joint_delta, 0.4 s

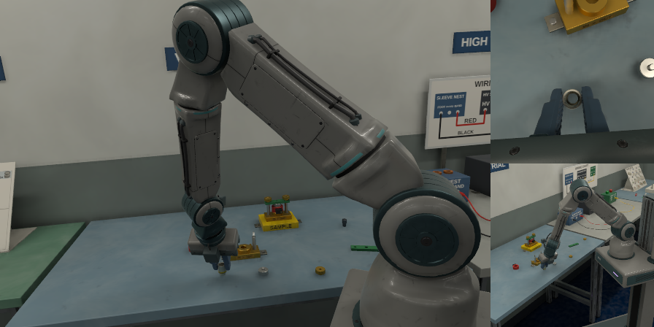R joints -6 42 -22 123 -68 12 -49, 490 -189 43, 13 -45 -88, -96 -28 0, 20. Torso joints 567. Base. Camera 74 470 489, 44 -87 -24, -90 -44 -6

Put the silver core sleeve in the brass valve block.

R632393556521495505308492 B500500500
